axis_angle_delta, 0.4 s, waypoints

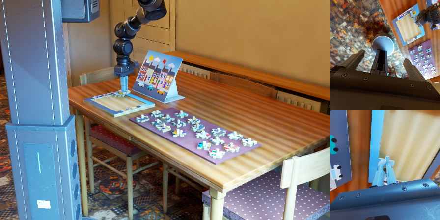R 509 -204 837, 0 -1 -100, -92 40 0, 10. L 316 28 1257, 0 0 -100, 0 -100 0, 110. Base. Camera -1392 -494 1420, 94 4 -34, 5 -100 1

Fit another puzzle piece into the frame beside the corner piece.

right position: 0.3 0.1 -1.6; rotation: 0.02 0.17 0.99 0.8; gripper: 0.0
left position: 0.0 -0.1 0.0
base: 0.0 0.0 0.0
